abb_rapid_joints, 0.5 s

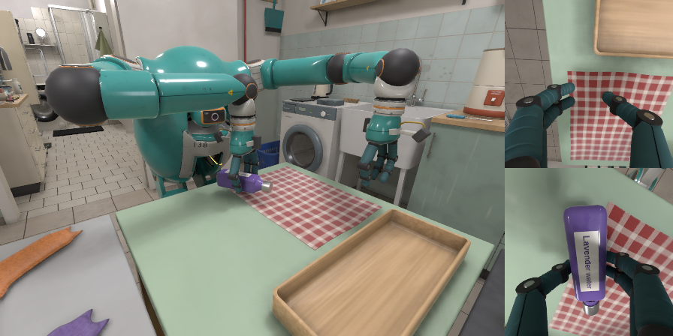R joints 103 48 -72 119 87 -89 -24, 396 -47 842, 0 1 -100, -46 89 1, 36, tips 0 -27 145, 12 26 146, -12 26 146. L joints 113 48 -78 66 -84 89 -48, 630 153 889, 0 -1 -100, 0 -100 1, 39, tips 0 28 145, 12 -28 146, -12 -28 146. Torso joints 395. Base. Camera 862 -375 1118, -74 56 -38, 61 80 1
T_ROB_R: MoveAbsJ [103.2,48.1,-71.9,119.4,86.8,-89.1,-23.7], vmax, fine, tool0;
T_ROB_R: g_MoveTo 36.4;
T_ROB_R: Set_thumb [0.0,-27.5,144.7];
T_ROB_R: Set_index [11.5,26.0,146.1];
T_ROB_R: Set_middle [-11.5,26.1,146.1];
T_ROB_L: MoveAbsJ [112.6,47.9,-78.0,65.5,-83.8,89.1,-47.7], vmax, fine, tool0;
T_ROB_L: g_MoveTo 39.3;
T_ROB_L: Set_thumb [0.0,28.2,144.7];
T_ROB_L: Set_index [11.5,-28.3,146.3];
T_ROB_L: Set_middle [-11.5,-28.3,146.3];
Set_torso [395.3];
Set_base [0.0,0.0,0.0];

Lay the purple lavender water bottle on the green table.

T_ROB_R: MoveAbsJ [106.1,38.8,-72.9,105.8,86.6,-89.4,-49.4], vmax, fine, tool0;
T_ROB_R: g_MoveTo 21.5;
T_ROB_R: Set_thumb [0.0,4.7,130.2];
T_ROB_R: Set_index [11.5,1.0,137.2];
T_ROB_R: Set_middle [-11.5,1.0,137.2];
T_ROB_L: MoveAbsJ [111.4,47.7,-78.3,65.7,-84.2,87.8,-47.7], vmax, fine, tool0;
T_ROB_L: g_MoveTo 44.7;
T_ROB_L: Set_thumb [0.0,31.5,145.2];
T_ROB_L: Set_index [11.5,-30.8,146.8];
T_ROB_L: Set_middle [-11.5,-30.8,146.8];
Set_torso [396.9];
Set_base [-0.2,-0.1,0.0];
